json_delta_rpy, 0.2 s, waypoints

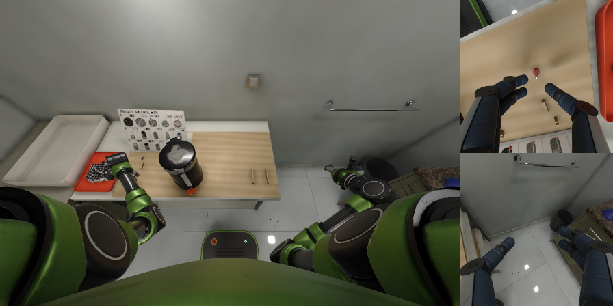R 401 -496 1155, 61 -52 -61, -41 -86 32, 70, tips 0 -44 146, 12 43 146, -12 43 146. L 474 583 918, -1 0 -100, 42 91 0, 26, tips 0 22 146, 12 -21 146, -12 -21 147. Base. Head 0 58. Camera 101 1 1762, 53 0 -85, 0 -100 0

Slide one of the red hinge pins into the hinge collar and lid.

{"right": {"position": {"x": 0.3, "y": -0.1, "z": -0.1}, "thumb": {"thumb_x": 0.0, "thumb_y": -0.3, "thumb_z": 0.0}, "index": {"index_x": 0.0, "index_y": 0.1, "index_z": -0.1}, "middle": {"middle_x": 0.0, "middle_y": 0.3, "middle_z": -0.1}}, "left": {"position": {"x": -3.1, "y": 1.5, "z": -21.9}, "rotation": {"roll": 0.1, "pitch": 0.0, "yaw": 0.0}, "thumb": {"thumb_x": 0.0, "thumb_y": 0.2, "thumb_z": 0.1}, "index": {"index_x": 0.0, "index_y": -0.3, "index_z": 0.6}, "middle": {"middle_x": 0.0, "middle_y": -0.1, "middle_z": 0.1}}}
